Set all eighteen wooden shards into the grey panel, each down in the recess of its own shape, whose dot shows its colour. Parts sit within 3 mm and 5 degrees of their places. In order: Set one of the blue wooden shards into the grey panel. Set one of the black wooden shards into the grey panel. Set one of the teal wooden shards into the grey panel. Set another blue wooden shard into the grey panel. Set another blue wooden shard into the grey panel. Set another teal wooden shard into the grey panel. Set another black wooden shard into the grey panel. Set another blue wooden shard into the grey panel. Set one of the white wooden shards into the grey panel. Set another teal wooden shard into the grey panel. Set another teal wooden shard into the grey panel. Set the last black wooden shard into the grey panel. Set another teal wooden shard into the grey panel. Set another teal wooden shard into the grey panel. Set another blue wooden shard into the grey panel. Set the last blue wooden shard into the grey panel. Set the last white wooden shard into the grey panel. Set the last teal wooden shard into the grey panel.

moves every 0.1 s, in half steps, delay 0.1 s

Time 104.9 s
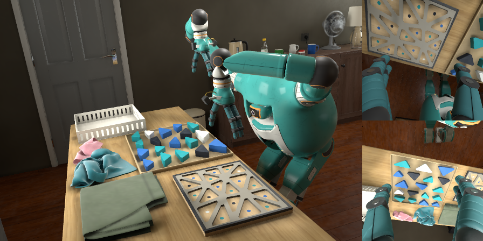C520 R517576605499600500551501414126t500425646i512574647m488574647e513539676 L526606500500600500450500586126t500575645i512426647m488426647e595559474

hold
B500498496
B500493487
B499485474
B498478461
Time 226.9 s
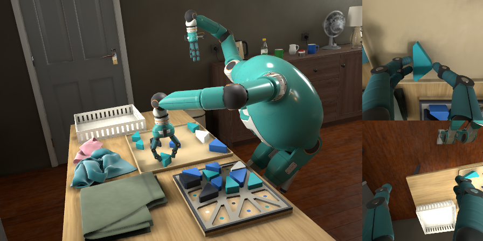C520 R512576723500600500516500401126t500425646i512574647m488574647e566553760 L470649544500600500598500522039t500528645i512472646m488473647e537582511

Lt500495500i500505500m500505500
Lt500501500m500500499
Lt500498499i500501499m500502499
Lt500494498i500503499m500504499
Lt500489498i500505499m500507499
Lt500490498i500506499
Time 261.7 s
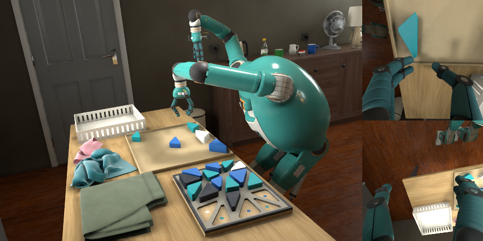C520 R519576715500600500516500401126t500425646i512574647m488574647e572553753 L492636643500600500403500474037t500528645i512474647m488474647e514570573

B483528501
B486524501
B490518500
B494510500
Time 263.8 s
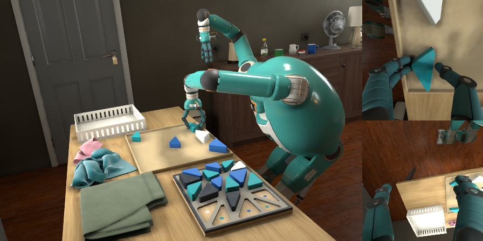C520 R529576703500600500516500401126t500425646i512574647m488574647e582553739 L504650631500600500403500475050t500534645i512467647m488467647e523577560

hold
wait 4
Lt500495500i500505500m500506500
hold
Lt500495500i500505500
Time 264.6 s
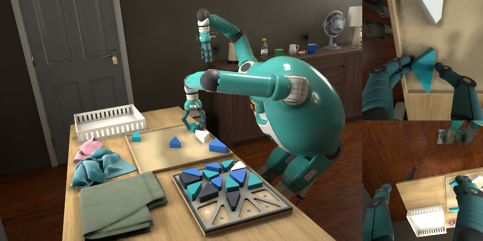C520 R529576703500600500516500401126t500425646i512574647m488574647e582553739 L504651631500600500403500475043t500531645i512470647m488470647e523577560

Lt500495500i500505500m500506500
Lt500495500i500505500m500506500
Lt500501500i500505500m500501499
Lt500501500i500505500
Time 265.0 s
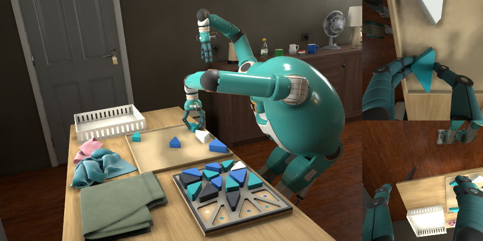C520 R529576703500600500516500401126t500425646i512574647m488574647e582553739 L504650631500600500403500475038t500528646i512474647m488473648e523577560

L500502500t500496499i500501499m500504498
Lt500491498i500502499m500507499
Li500502499
L500496500i500503499
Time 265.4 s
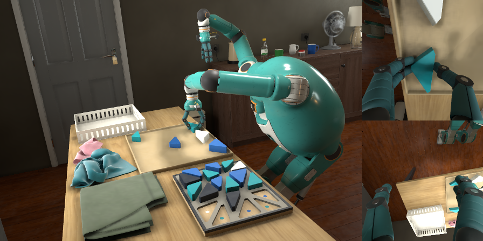C520 R529576703500600500516500401126t500425646i512574647m488574647e582553739 L504651631500600500403500475036t500528645i512476646m488473647e523578560

L500486500i500504499
L500474500m500508498
L500460500
L500458502t500493498
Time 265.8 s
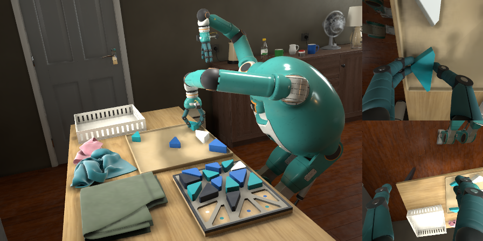C520 R529576703500600500516500401126t500425646i512574647m488574647e582553739 L504645631500600500403500475036t500528645i512476646m488474647e524575560

L500466500t500492498
L500478500
L500488500i500504499
Lm500508498
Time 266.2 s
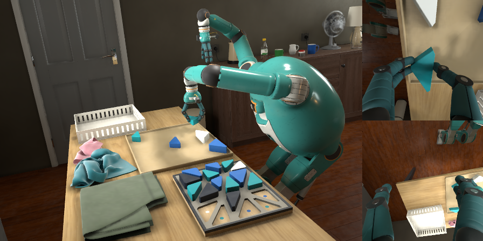C520 R529576703500600500516500401126t500425646i512574647m488574647e582553739 L504640631500600500403500475036t500528645i512476646m488474647e524572559

hold
hold
L501496494t500491498i500505499m500509498
L500490482500502500500
L501488454500506500500
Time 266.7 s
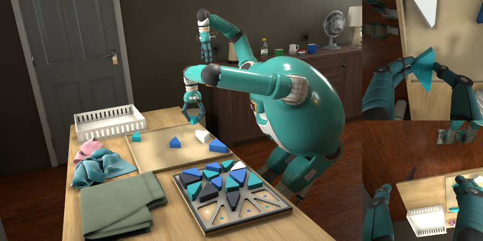C520 R529576703500600500516500401126t500425646i512574647m488574647e582553739 L504639629500600500403500475035t500527645i512476646m488474647e524571557

L503490427500508500500
L505496400500510500500
L507498381500512500500
L507500373500512498500e529494382
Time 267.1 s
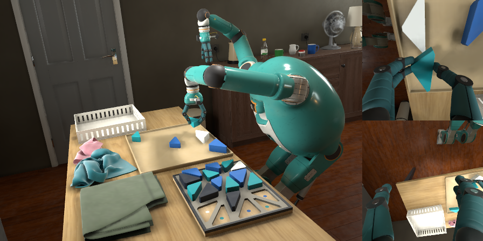C520 R529576703500600500516500401126t500425646i512574647m488574647e583553739 L505638612499600500402499482035t500527645i512476646m488474647e526570544

L506500371500512498500e539494388
L506500371500512498500
L507500373498514500500
L507500373498514500500
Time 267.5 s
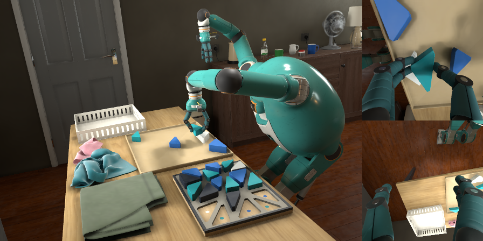C520 R529576703500600500516500401126t500425646i512574647m488574647e582553739 L507638580499600500400500493035t500527645i512476646m488474647e538570512

L507500373498512499500
L505500373500512498500e575502418
L506500371500514500500e583498425
L506500371498514500500
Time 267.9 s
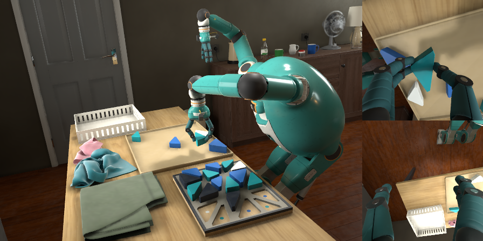C520 R529575703500600500516500401126t500425646i512574647m488574647e583553739 L508638552500600501400500503035t500527645i512476646m488474647e555571493

L506500371498512500500
L506500371498512500500
L507498373498514499500
L507500373500514498500
